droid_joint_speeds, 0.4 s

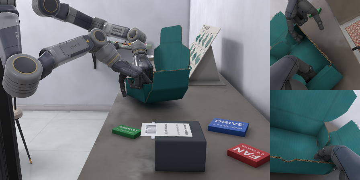R joints 45 49 -90 106 17 -73 62, 500 -92 54, 9 11 -99, 100 0 9, 73, tips 17 9 125, 24 101 123, 6 94 126, -10 40 66, -22 39 60. L joints 43 68 -94 80 96 -51 -46, 507 85 31, 2 -4 -100, -26 96 -5, 10, tips 15 -31 125, 23 -54 124, 6 -57 124, -10 -42 53, -22 -41 53. Torso joints 623. Base. Camera 591 -1119 342, -8 96 -26, 100 8 -1

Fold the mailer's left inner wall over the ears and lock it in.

[0.02, -0.01, -0.01, 0.03, -0.01, -0.01, 0.01, 0.28, 0.000, 0.000, 0.000, -0.002, -0.009, 0.000, 0.000, 0.003, 0.001, 0.000, 0.000, 0.000, 0.000, 0.000, 0.000, -0.02, 0.17, -0.02, 0.17, -0.12, 0.01, 0.31, 1.00, 0.000, 0.000, 0.000, 0.000, 0.000, 0.000, 0.000, 0.000, 0.000, 0.000, 0.000, 0.000, 0.000, 0.000, 0.000, 0.002, 0.000, 0.000, 0.000]
